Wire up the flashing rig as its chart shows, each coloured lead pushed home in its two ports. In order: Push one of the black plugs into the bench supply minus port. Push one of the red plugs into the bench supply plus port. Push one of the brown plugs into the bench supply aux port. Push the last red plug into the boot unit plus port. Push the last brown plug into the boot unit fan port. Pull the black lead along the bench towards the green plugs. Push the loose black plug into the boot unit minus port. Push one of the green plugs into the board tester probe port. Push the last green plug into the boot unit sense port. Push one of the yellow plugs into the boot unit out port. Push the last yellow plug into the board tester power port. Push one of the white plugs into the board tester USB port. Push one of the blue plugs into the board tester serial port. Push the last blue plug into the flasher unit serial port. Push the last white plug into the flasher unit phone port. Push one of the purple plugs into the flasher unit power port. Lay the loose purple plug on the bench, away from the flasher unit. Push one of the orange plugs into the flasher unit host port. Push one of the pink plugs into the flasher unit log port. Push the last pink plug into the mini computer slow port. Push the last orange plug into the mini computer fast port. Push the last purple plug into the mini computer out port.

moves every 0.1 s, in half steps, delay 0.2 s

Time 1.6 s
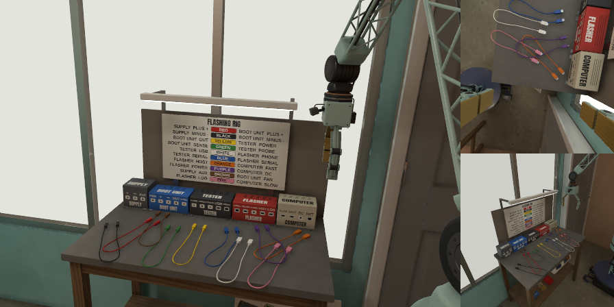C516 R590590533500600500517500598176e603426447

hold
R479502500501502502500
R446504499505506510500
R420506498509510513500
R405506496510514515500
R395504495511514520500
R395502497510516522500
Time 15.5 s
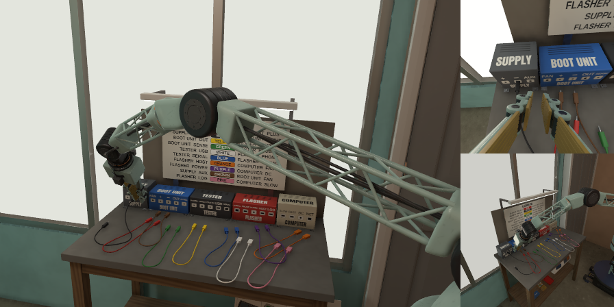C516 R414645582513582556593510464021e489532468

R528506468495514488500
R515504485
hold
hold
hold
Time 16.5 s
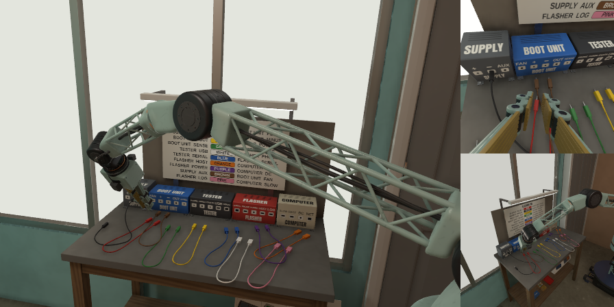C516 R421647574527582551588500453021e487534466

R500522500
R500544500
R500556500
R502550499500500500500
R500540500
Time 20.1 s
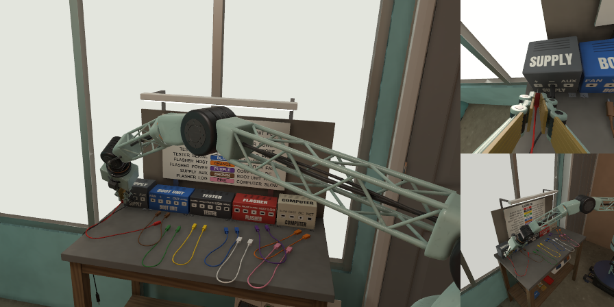C516 R392651596485578561593531482011e491546474

R501502511
R502502509
R502502509
R502500509
R503500511
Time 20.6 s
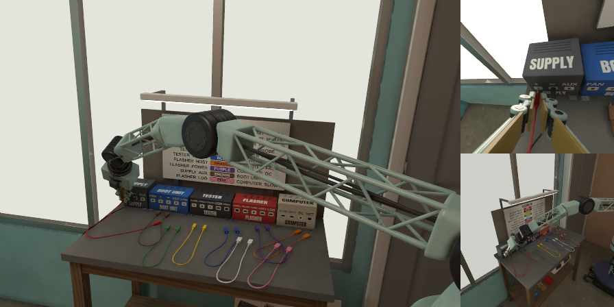C516 R392651599485578561594531483011e491549476

R503500518
R504500522
R504500524
R504498524
R504500528
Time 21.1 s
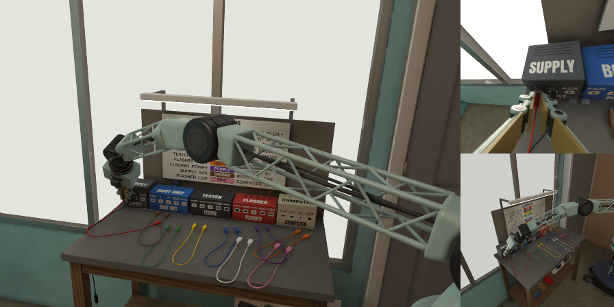C516 R392651601485579559594531483011e492553477

hold
hold
R502500509
R499500502
R500500500
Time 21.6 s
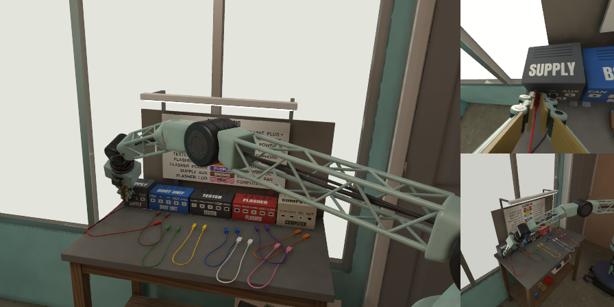C516 R393651602484578560594531483011e492554478

hold
hold
hold
hold
R500500500500500500500
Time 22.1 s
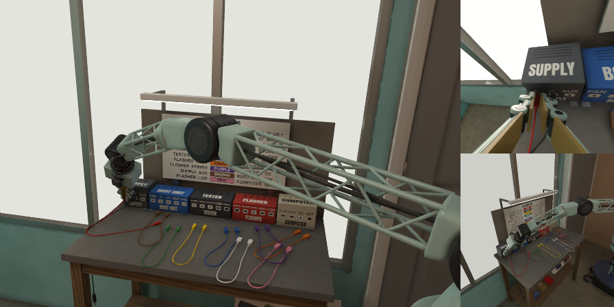C516 R393651602485578561594531483011e492552477

hold
hold
R500500500500500500500
R500500500498500499511
hold
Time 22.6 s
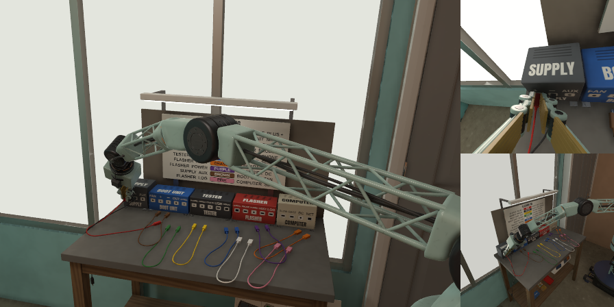C516 R393651602485578561594531484011e492552477

hold
hold
R500498500
R505474497502500499500
R514450496501502496500
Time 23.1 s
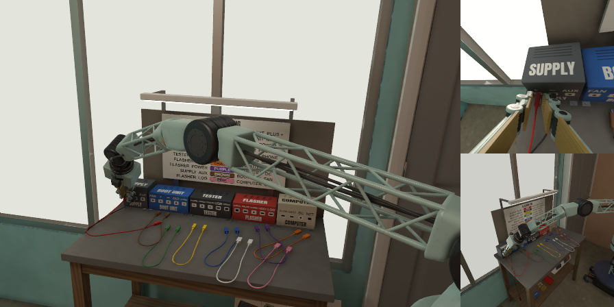C516 R392651602485578560594531483022e492553477

R542454483499506489500
R574482473495508482500
R590498470494510477500
R594500471493510475500
R590504470491512474500
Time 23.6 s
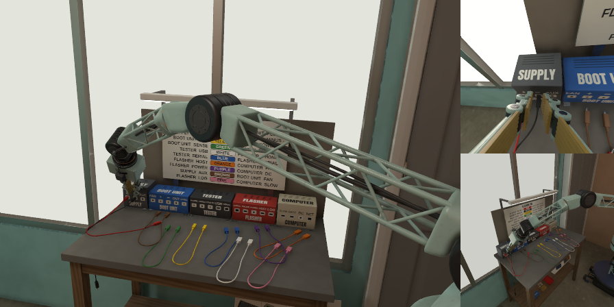C516 R406643597495579560596521480022e494533475

R587504471491512474500
R574504475492510477500
R557504483493510481500
R534502491
hold
